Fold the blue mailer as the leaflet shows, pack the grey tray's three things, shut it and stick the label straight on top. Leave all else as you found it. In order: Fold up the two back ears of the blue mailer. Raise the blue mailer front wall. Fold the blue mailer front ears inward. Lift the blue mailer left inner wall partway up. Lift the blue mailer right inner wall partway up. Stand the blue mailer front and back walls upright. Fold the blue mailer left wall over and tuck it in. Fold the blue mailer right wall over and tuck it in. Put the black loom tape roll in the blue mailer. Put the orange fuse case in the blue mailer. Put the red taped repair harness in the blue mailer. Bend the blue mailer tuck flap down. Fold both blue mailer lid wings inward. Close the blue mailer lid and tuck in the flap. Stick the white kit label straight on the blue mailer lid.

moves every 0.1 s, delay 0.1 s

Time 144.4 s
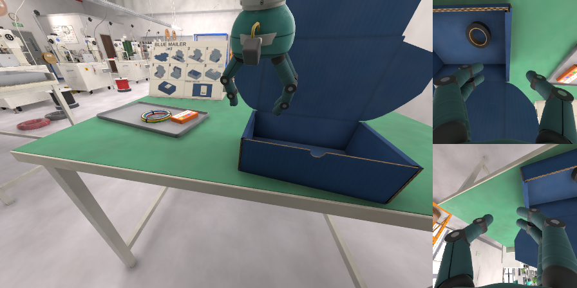C532 R579510286527591533417505556039t500471645i512528646m488528646e622463221 L514520329513595529409500541076t500547646i512454647m488454647e431469320 E525532

L461502535498503502500
L461502535498504502500
L462502535497504501500e469492492
L461501535497503501500
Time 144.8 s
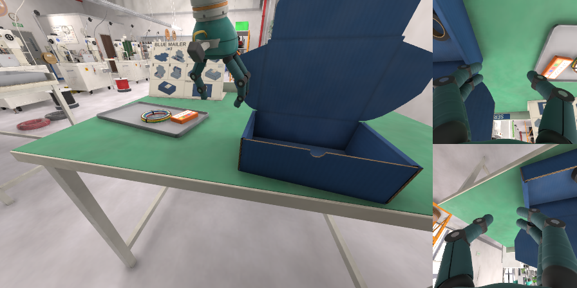C532 R579510286527591533417505556039t500471645i512528646m488528646e622463221 L499520343512596526411499545077t500548646i512454646m488453647e419467318 E525532

L461501535498504502500
L461501535498504502500
L461503535498504502500
L462502534498504502500
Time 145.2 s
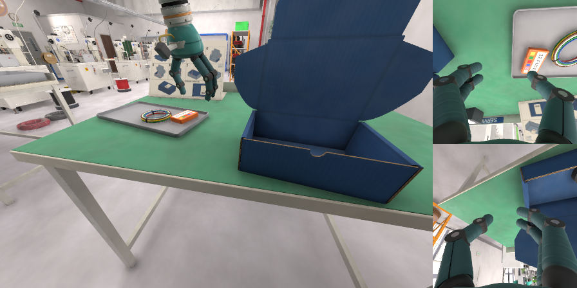C532 R579510286527591533417505556039t500471645i512528646m488528646e622463221 L480521360512597520414500551077t500548646i512454646m488453647e407464314 E525532

L464502532498503502500
L478501520499502501500
L493500506
hold
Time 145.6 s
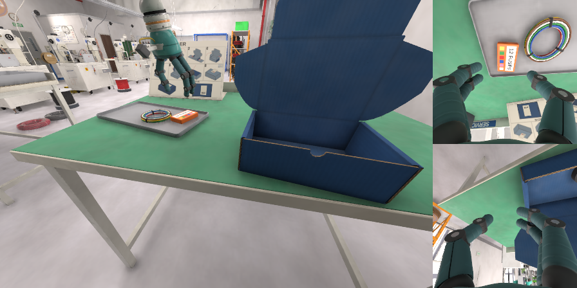C532 R579510286527591533417505556039t500471645i512528646m488528646e622463221 L468521371512598517416501555077t500548646i512454646m488453647e405465313 E525532

hold
L502514506495500504500
L503527512490500507500
L505532513489500507500
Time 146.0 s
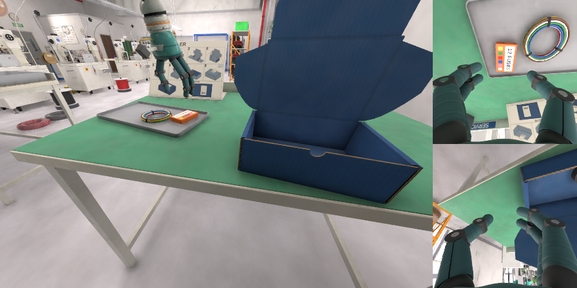C532 R579510286527591533417505556039t500471645i512528646m488528646e622463221 L468525372508599512416500555078t500548646i512454646m488453647e412468316 E525532

L504530511491500507500
L502527506494500505500
L500523502
L499523500e503507500
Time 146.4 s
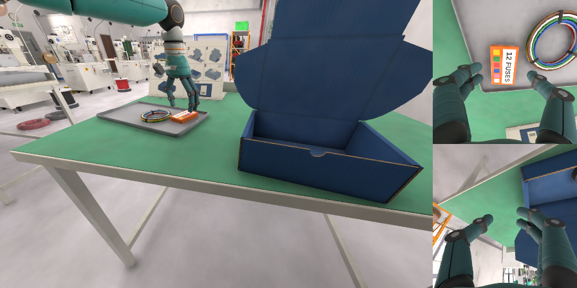C532 R579510286527591533417505556039t500471645i512528646m488528646e622463221 L469538376500600499416500555078t500548646i512454646m488453647e423474318 E525532

L500522500
L501513500
hold
hold
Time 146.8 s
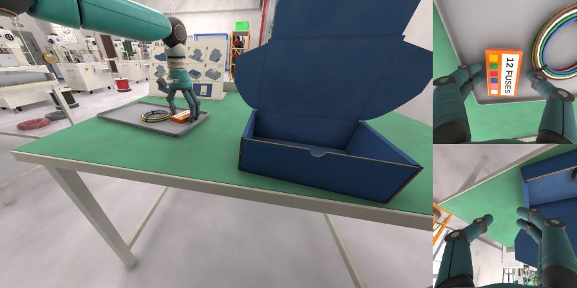C532 R579510286527591533417505556039t500471645i512528646m488528646e622463221 L470544376500600500416500555077t500548646i512454646m488454647e424476318 E525532

Lt500496500i500504500m500504500
Lt500495500i500505500m500505500
L499502500i500505500
L499502500t500496500i500505500m500505500
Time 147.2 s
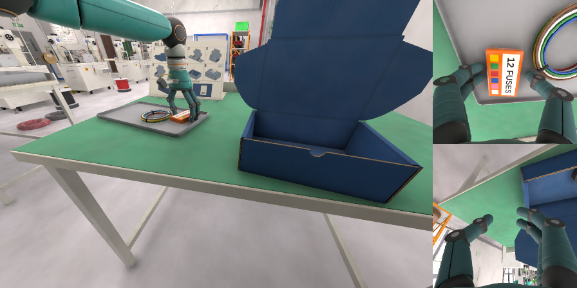C532 R579510286527591533417505556039t500471645i512528646m488528646e622463221 L470545376501600500416501555071t500544646i512457646m488455646e424476318 E525532

Lt500496500i500505500m500505500
Lt500496500i500505500m500505500
Lt500495499i500505500m500505500
Lt500495499i500505500m500505500
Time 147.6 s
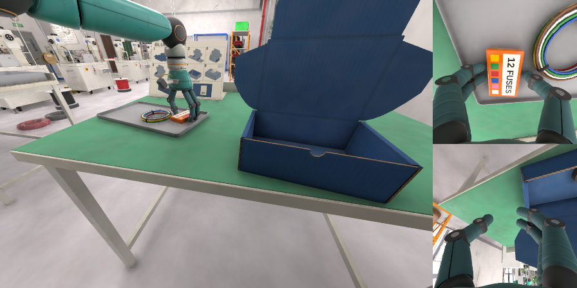C532 R579510286527591533417505556039t500471645i512528646m488528646e622463221 L470545376501600500416501555063t500539646i512460646m488458646e424476318 E525532

Lt500495500i500505500m500505500
Lt500495500i500505500m500505500
Lt500496500i500505500m500505500
Lt500496500m500505500
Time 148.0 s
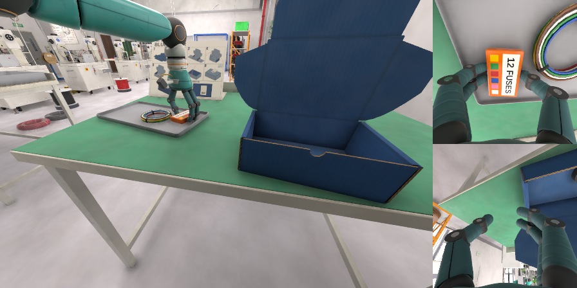C532 R579510286527591533417505556039t500471645i512528646m488528646e622463221 L470545376501600500416501555054t500534645i512463646m488462646e424476318 E525532

Lt500501500i500500501m500505500
hold
Lt500496499i500503500m500502500
Lt500490499i500506500m500503500
Lt500487498i500510499m500506500
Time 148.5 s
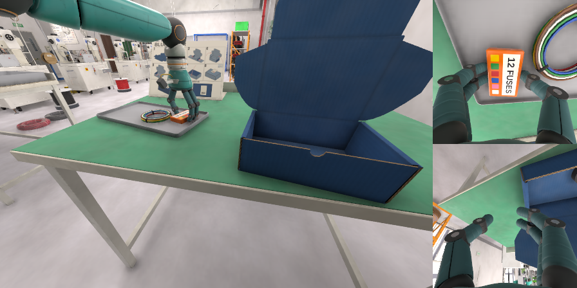C532 R579510286527591533417505556039t500471645i512528646m488528646e622463221 L470545376501600500416501555052t500532645i512463646m488464646e424476318 E525532

Lm500507499
Lt500489498i500511499m500509499
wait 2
L499488500
L499475501
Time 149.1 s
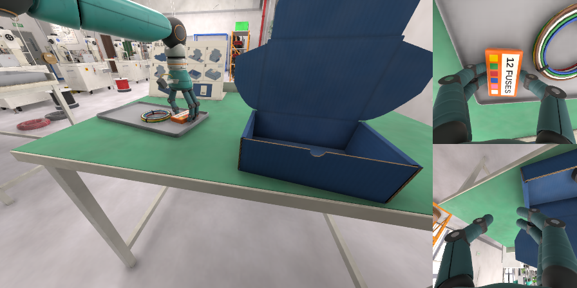C532 R579510286527591533417505556039t500471645i512528646m488528646e622463221 L470544376500600499416501555050t500531645i512464647m488464646e424475319 E525532

L500466501
L500469500
L500481500
hold
